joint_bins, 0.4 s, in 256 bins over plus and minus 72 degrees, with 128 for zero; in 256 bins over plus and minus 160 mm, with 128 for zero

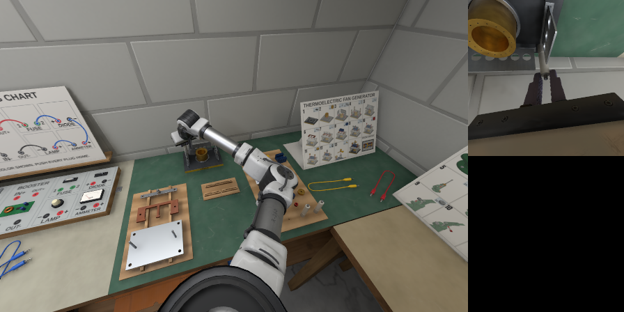R joints 38 75 -76 92 -119 71 23, 902 123 83, 51 27 -82, -46 89 0, 15. Torso joints 662. Base. Camera 251 -12 592, 72 -11 -69, -15 -99 0

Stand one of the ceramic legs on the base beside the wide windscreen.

128 128 128 128 128 128 128 69 128 128 128 128
